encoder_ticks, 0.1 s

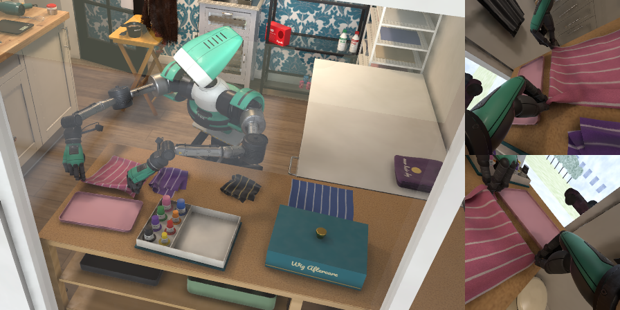R joints 106 19 -66 42 93 -65 -35, 776 -100 838, 7 8 -99, 62 78 11, 0, tips 18 42 125, 24 49 125, 4 43 124, -10 43 56, -22 42 51. L joints 114 44 -88 88 88 -53 6, 681 110 837, 6 -6 -100, -78 62 -8, 0, tips 17 -43 125, 24 -51 126, 7 -44 125, -10 -43 56, -22 -41 51. Torso joints 89. Base. Camera 1556 1143 1993, -67 -46 -59, -61 79 7
3251,2263,1298,2520,3108,1314,1651,0,18,42,125,24,49,125,4,43,124,-10,43,56,-22,42,51,3345,2549,1049,3045,3055,1446,2120,0,17,-43,125,24,-51,126,7,-44,125,-10,-43,56,-22,-41,51,89,0,0,2048

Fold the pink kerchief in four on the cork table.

3251,2265,1298,2525,3106,1316,1654,0,17,63,116,21,39,121,4,37,120,-11,43,56,-21,42,51,3345,2549,1049,3045,3053,1447,2120,0,17,-66,116,20,-38,121,5,-38,120,-10,-43,56,-21,-41,51,89,0,0,2048
